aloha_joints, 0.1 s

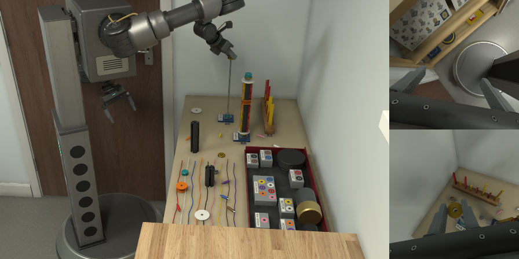R joints 110 13 -117 115 -60 -38 -3, 596 -69 1097, 70 16 -69, 21 -98 0, 29. L joints -28 29 -68 135 54 -60 108, 135 105 807, 30 -34 -89, -95 -18 -25, 110. Torso joints 822. Base. Camera -273 -1612 1814, 35 77 -53, 91 -41 1
[-0.497, 0.503, -1.186, 2.364, 0.944, -1.041, 1.882, 1.00, 1.918, 0.221, -2.041, 2.011, -1.041, -0.657, -0.050, 0.26, 0.822, 0.000, 0.000, 0.000]

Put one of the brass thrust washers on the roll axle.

[-0.495, 0.503, -1.186, 2.364, 0.943, -1.043, 1.884, 1.00, 1.904, 0.222, -2.045, 2.006, -1.033, -0.669, -0.060, 0.21, 0.822, 0.000, 0.000, 0.000]
